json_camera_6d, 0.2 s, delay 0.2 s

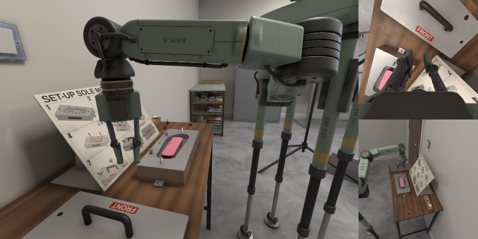R -122 83 381, 4 95 30, -96 12 -25, 26. Base. Camera 1109, -4 -96 -29
{"arm": {"position": [-0.122, 0.083, 0.381], "rotation": [0.277, 0.278, -0.920, -0.960, 0.119, -0.253], "gripper": 0.026}, "base": [0.000, 0.000, 0.000]}

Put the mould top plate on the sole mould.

{"arm": {"position": [-0.142, 0.125, 0.306], "rotation": [0.908, 0.090, -0.409, -0.418, 0.280, -0.864], "gripper": 0.026}, "base": [0.000, 0.000, 0.000]}
